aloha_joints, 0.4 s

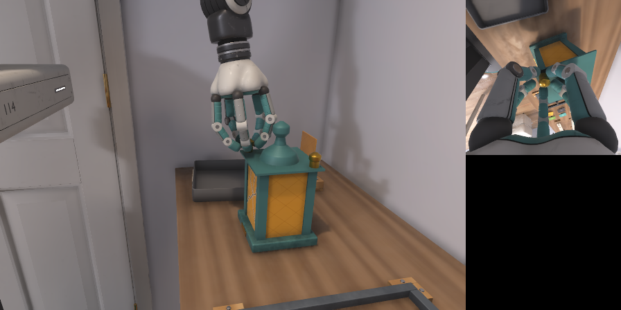R joints -13 20 126 -20 30 102, 502 61 175, 14 -14 -98, 31 -93 18, 28, tips 0 -22 146, 21 -7 147, 13 18 146, -13 18 146, -21 -7 147. Torso joints 768. Base. Camera 369 -463 342, 19 92 -34, 98 -19 1
[-0.233, 0.346, 2.198, -0.357, 0.515, 1.780, 0.18, 0.000, -0.022, 0.146, 0.021, -0.007, 0.147, 0.013, 0.018, 0.146, -0.013, 0.018, 0.146, -0.021, -0.007, 0.147, 0.768, 0.000, 0.000, 0.000]

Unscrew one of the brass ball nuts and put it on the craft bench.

[-0.240, 0.346, 2.199, -0.378, 0.517, 2.669, 0.15, 0.000, -0.018, 0.146, 0.016, -0.005, 0.147, 0.011, 0.015, 0.146, -0.011, 0.015, 0.146, -0.016, -0.005, 0.147, 0.768, 0.000, 0.000, 0.000]
